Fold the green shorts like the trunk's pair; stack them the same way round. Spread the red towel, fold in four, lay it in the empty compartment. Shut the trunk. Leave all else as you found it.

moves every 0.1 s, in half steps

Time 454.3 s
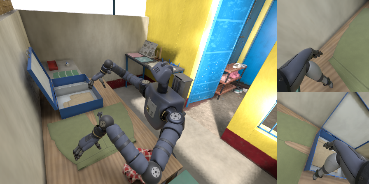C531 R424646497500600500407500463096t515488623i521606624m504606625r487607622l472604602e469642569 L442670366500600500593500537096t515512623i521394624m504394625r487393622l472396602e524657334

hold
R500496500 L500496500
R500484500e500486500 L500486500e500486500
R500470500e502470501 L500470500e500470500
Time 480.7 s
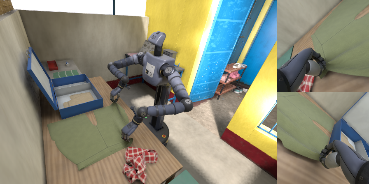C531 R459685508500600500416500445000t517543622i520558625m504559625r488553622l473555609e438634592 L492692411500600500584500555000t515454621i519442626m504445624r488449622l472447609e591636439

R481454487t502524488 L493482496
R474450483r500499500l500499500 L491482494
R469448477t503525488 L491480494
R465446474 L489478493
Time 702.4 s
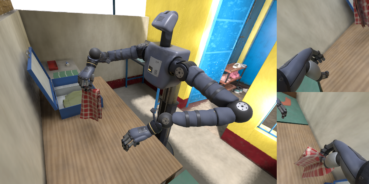C531 R429609432497600493465492407000t517544622i524559626m504559626r488552622l472554609e432591533 L498647362470595493593530522040t515480624i521426626m504426626r487425622l472423610e612587364

R471480532498528501500
R472482530499528502500
R474484526500528500500
R477488525498528499500
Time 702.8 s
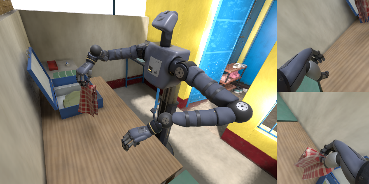C531 R423606438495600493446491416000t516544622i524559626m504559626r488552622l472554609e432590537 L498647363470595493593530522040t515480624i521426626m504426626r487425622l472423610e612587364

R479490524498528501500
R483494518499528502500
R486496515499526502500
R492498506500516500500
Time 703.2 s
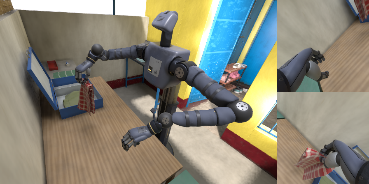C531 R420604442493599492431490429000t516544622i524559626m504559626r488552622l472554609e432589538 L498647363470595493593530522040t515480624i521426626m504426626r487425622l472423610e612587364

R498498501500506500500
hold
hold
hold
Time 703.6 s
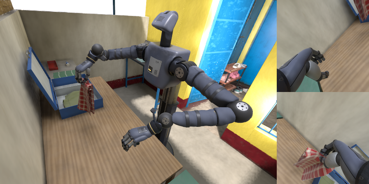C531 R419604442493599493430490429000t516544622i524559626m504559626r488552622l472554609e432589538 L498647363470595493593530522040t515480624i521426626m504426626r487425622l472423610e612587364

hold
hold
hold
hold
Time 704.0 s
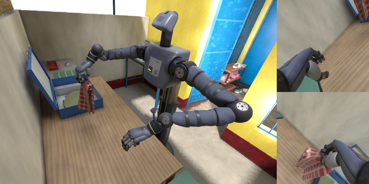C531 R419604442493599493430490429000t516544622i524559626m504559626r488552622l472554609e432589538 L498647362470595493593530522040t515480624i521426626m504426626r487425622l472423610e612587364

hold
hold
hold
hold
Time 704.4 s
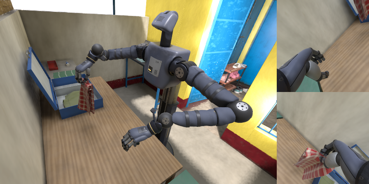C531 R419604442493599493430490429000t516544622i524559626m504559626r488552622l472554609e432589538 L498647363470595493593530522040t515480624i521426626m504426626r487425622l472423610e612587364

hold
hold
hold
hold
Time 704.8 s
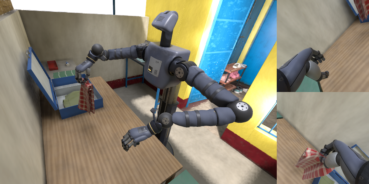C531 R419604442493599493430490429000t516544622i524559626m504559626r488552622l472554609e432589538 L498647363470595493593530522040t515480624i521426626m504426626r487425622l472423610e612587364

hold
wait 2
B500500498
B500500493
B500500486
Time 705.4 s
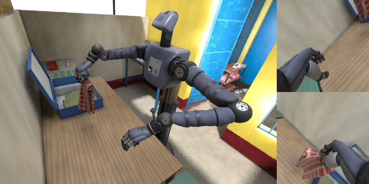C531 R419604443493599493429490430000t516544622i524559626m504559626r488552622l472554609e433589539 L498647363470595493593531521040t515480624i521426626m504426626r487425622l472423610e612587363

R499500502 B500500478
R499500504 B500500471
L497498503 B500500464
B500500458
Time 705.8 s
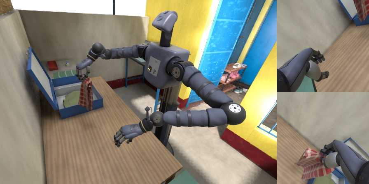C531 R416604455492599493424490436000t516544622i524559626m504559626r488552622l472554609e437589549 L487647368470595496594531513040t515480624i521426626m504426626r487425622l472423610e601587359

R499500502 L499500502 B500500452
B500500446
B500500441
B500500436
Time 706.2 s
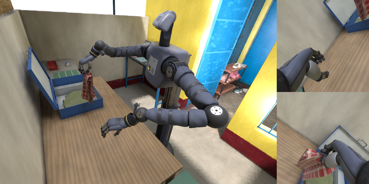C531 R411604478491599495415490449000t515544622i524559626m504560626r488552622l472554609e448589568 L468647381469595501595531498040t515480624i521426626m504426626r487425622l472423610e579587354

B500500432
R501500502 L499500502 B500500427
L499498502500502500500 B500500424
R501498502 B500500421
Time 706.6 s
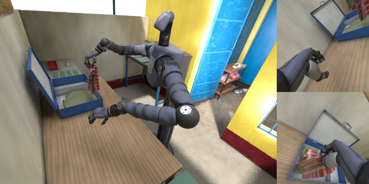C531 R412604510490599497406490469000t515544622i524559626m504560626r488552622l472554609e467589590 L446647404471595508592530477040t515480624i521426626m504426626r487425622l472423610e549587353

B500500419
B500500417
B500500416
B500500416
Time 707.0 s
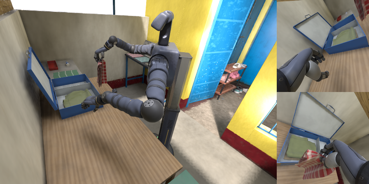C531 R421604546490599499401490493000t515544622i524559626m504560626r488552622l472554609e494589610 L428647434474595515584530455040t515480624i521426626m504426626r487425622l472423610e514587359

R500500500500502500500 B500500416
B500500416
B500500417
Rm500489495 B500500420
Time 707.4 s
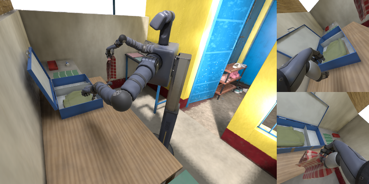C531 R437604575490599501402490516000t514544622i524559626m504560626r488552622l472554609e526589621 L418647464477595520572530437040t515480624i521426626m504426626r487425622l472423610e483587374

B500500423
B500500426
Rl500499500 B500500430
Rt505525488 B500500434
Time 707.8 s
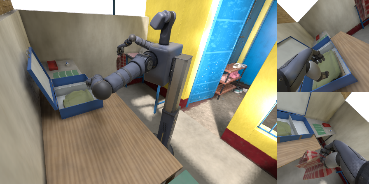C531 R462604603490599504409490540000t514544622i524558626m503560626r488552622l472554609e556589625 L416647500483595525553530421040t515480624i521426626m504426626r487425622l472423610e458587394

B500500439
Rm501488495 B500500444
Rr500499500 L501500498 B500500450
Ri496481492 B500500456
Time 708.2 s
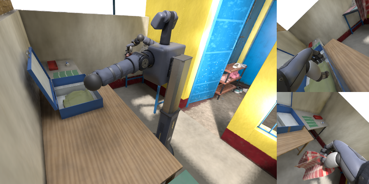C531 R483604618491599506417490556000t513544622i524559626m503560627r488552622l472553609e579589623 L420647525488595528539530413040t515480624i521426626m504426626r487425622l472423610e443587413

R499498498t506525487 B500500462
Rt506525487 B500500469
L499500498 B500500476
R499500498500498500500 B500500483
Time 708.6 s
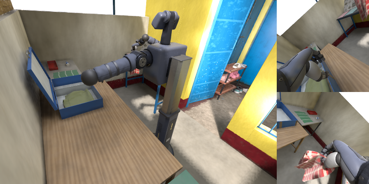C531 R495604624492599506423490563000t512545622i520559626m503560627r488552622l472553609e592589621 L424647538491595529530530410040t515480624i521426626m504426626r487425622l472423610e436587424

L499500498500498500500 B500500490
R498500499 B501500496
B507500500
B515500501
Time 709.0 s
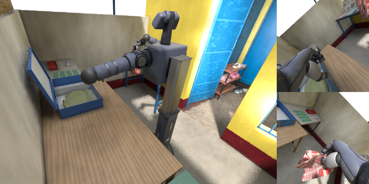C531 R497604626492599507424489564000t512545622i520559626m503560627r488552622l472553609e593589621 L424646541491595529529531409040t515480624i521426626m504426626r487425622l472423610e434587427

R497502503 B525500501
B535500500
B543500500
B550500500
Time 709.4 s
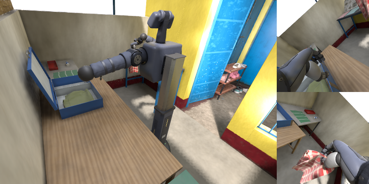C531 R488604637492599507424489564000t512545622i520559626m503560627r488552622l472553609e585589632 L415646552491595529529531409040t515480624i521426626m504426626r487425622l472423610e425587439

B556500500
B562500500
B565500500
B568500500
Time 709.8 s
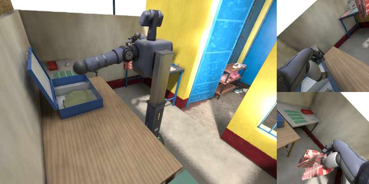C531 R473604658492599507424489564000t512545622i520559626m503560627r488552622l472553609e569589653 L400646573491595529529531409040t515480624i521426626m504426626r487425622l472423610e410587460

B569500501
B569500501
B567500500
B563500500
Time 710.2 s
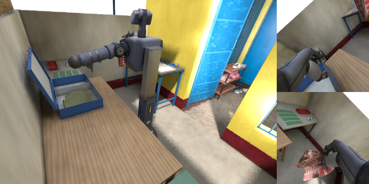C531 R456604679492599506424490564000t512545622i520559626m503560627r488552622l472553609e551589677 L383647594491595529529530409040t515480624i521426626m504426626r487425622l472423610e392587483

B559500500
B553500500
B546500500
B538500500
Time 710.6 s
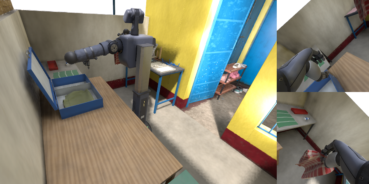C531 R440605701492599506424490564000t512545622i520559626m503560627r488552622l472553609e537589696 L367647616491595529529530409040t515480624i521426626m504426626r487425622l472423610e378587502

B530500500
B521500500
B511500500
B503500502
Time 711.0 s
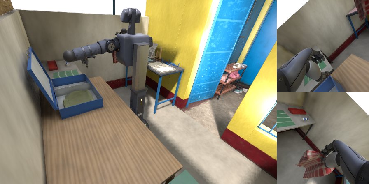C531 R434605709492599506424490564000t512545622i520559626m503560627r488552622l472553609e531589704 L361647624491595529529530409040t515480624i521426626m504426626r487425622l472423610e372586510

B499500508
B499500516
L501500498 B500500524
B500500532
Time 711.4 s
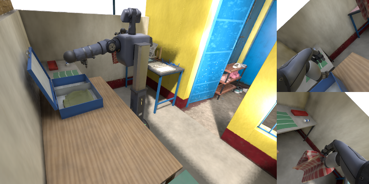C531 R429604706491599506421489561000t512545622i520559626m503560627r488552622l472553609e526589705 L360646617490595529533530411040t515480624i521426626m504426626r487425622l472423610e375586505

R496502501 L496502499 B500500539
B500500546
B500500553
R499498498 B500500559
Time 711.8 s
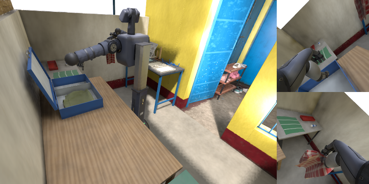C531 R412604696491599505414490549000t512545622i520559626m503560627r488552622l472553609e508589708 L355647599486595527545530416040t515480624i521426626m504426626r487425622l472423610e386586489

B500500564
B500500569
L501500498 B500500573
B500500576
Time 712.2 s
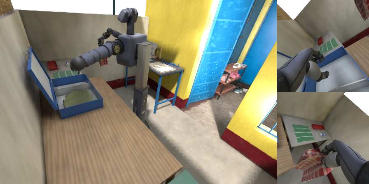C531 R388604676490599503405490531000t512545622i520559626m503560627r488552622l472553609e480589708 L353647569481595523561530427040t515480624i521426626m504426626r487425622l472423610e406586468

R503498497 B500500579
B500500582
B500500583
B500500583
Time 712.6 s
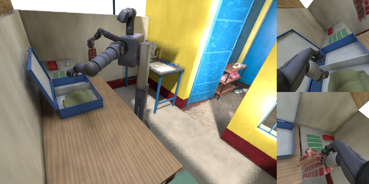C531 R367604647490599500401490507000t513544622i520559626m503560627r488552622l472553609e448589700 L359647535476595518577530444040t515480624i521426626m504426626r487425622l472423610e434585450

R500498500 B500500582
B500500582
B500500580
B500500577
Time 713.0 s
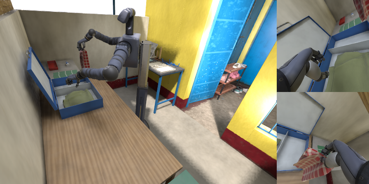C531 R354604617490599498402490485000t513544622i520559626m503560627r488552622l472553609e419589684 L371647506472595512587530462040t515480624i521426626m504426626r487425622l472423610e467585438

B500500572
B500500568
R501500502i500480492 B500500563
B500500558
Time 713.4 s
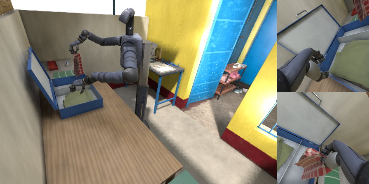C531 R348604583491599496408490462000t513544622i521559626m503560627r488552622l472553609e397589666 L391647479470595505594530484040t515480624i521426626m504426626r487425622l472423610e496585436

B500500552
Rr500499500l500499500 L499500502 B500500545
R499500502 B500500538
B500500530
